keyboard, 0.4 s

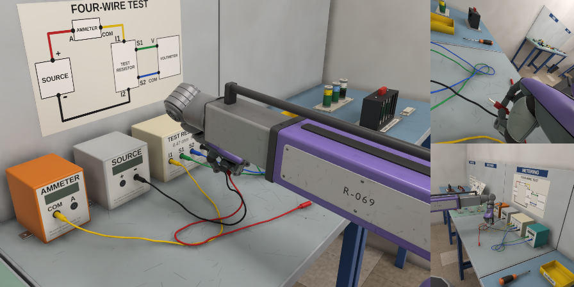R 31 447 842, -7 98 20, 100 6 6, 0, tips 18 38 104, 20 56 103, 7 32 70, -8 28 64, -17 31 57. Base. Camera 532, 0 40 92, 100 0 0

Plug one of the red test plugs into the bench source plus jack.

> a80 s25 q22 l2
